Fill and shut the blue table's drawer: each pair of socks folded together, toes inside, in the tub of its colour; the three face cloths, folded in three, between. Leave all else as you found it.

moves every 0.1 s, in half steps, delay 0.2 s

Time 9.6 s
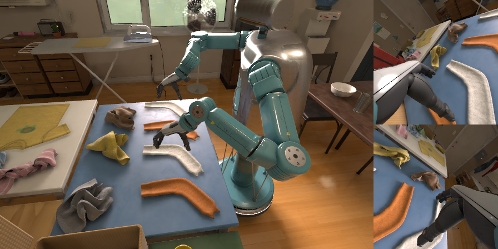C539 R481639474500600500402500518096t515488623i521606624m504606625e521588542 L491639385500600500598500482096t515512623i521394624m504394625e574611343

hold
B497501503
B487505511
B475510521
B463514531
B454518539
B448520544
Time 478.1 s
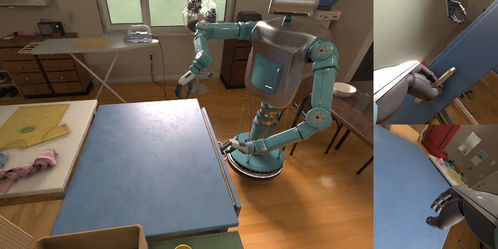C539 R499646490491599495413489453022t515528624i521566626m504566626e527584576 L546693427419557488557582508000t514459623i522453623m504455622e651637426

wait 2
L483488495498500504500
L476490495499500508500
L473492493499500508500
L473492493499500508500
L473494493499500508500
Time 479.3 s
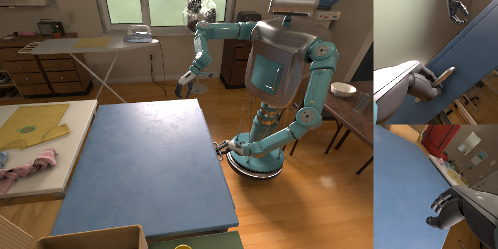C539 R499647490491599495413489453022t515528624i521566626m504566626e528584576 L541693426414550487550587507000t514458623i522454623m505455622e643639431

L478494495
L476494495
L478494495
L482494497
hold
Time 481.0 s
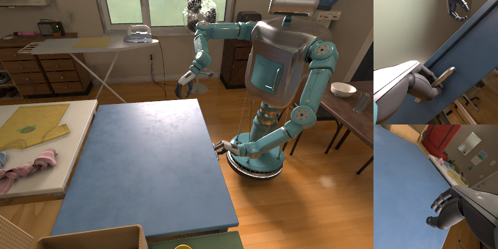C539 R499646490491599495413489453022t515528624i521566626m504566626e527584576 L536692426414550487550587507000t514458623i522454623m505455622e638640434

L480494496
hold
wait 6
L486494497
L482494497e476488501
L476494495e462482502
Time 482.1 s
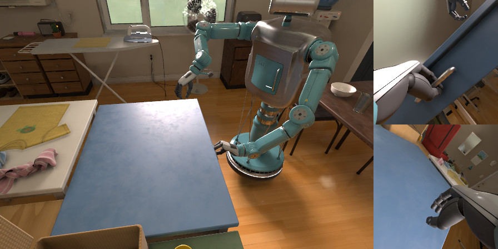C539 R499646490491599495413489453022t515528624i521566626m504566626e527584576 L534692425414550487549587507000t514458623i522454623m505455622e637640435

L474494494
hold
Li498510495
hold
L478496495
L490496498t504485494i500502499m500494502
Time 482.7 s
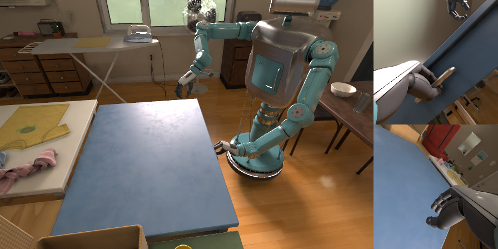C539 R500646490491599495413489453022t515528624i521566626m504566626e528584576 L534692425414550487549587507000t514460623i521455622m505456621e634638434

L501498498t502503499i501486502m499482503
L500496500t502517502i501480503m499478504
Lt501519502i501483502m499480503
Li500479503m500481504
Li500479502m500477504
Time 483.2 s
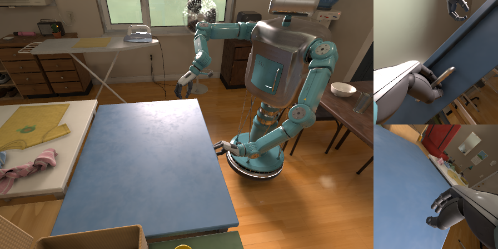C539 R499646490491599495413489453022t515528624i521566626m504566626e527584576 L535693426414550487550587507008t515468624i521445623m504446622e635638433

L490492498t500502500i500479502m500475504
L488488497i500479502m500476504
L486488497i500481502m499478503
L486486498i500483502m499481503
L486484498i500483502m499482503
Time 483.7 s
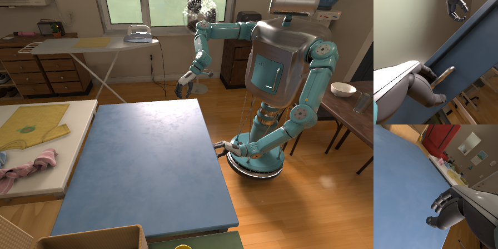C539 R499646490491599495413489452022t515528624i521566626m504566626e528584576 L537693426415550487550586507032t515478624i521432624m505431623e637638433

L488484497i501484502m499483504
L488486497i501484502
L490486498
L490486498m500487503
L492486499i501488501m500489503
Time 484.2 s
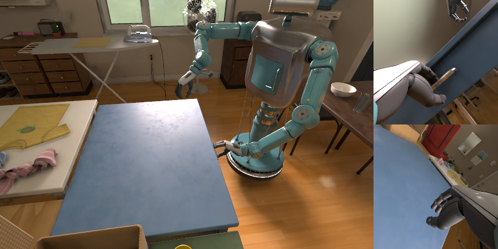C539 R499646490491599495413489453022t515528624i521566626m504566626e528584576 L538692426415550487550586507037t515478624i521427625m504425625e638637431

L494486500m500491503
L498488499i500491501m500493502
L502488501i500493501m500495502
L504488500i500496500m500497500
Li500499500m500500499
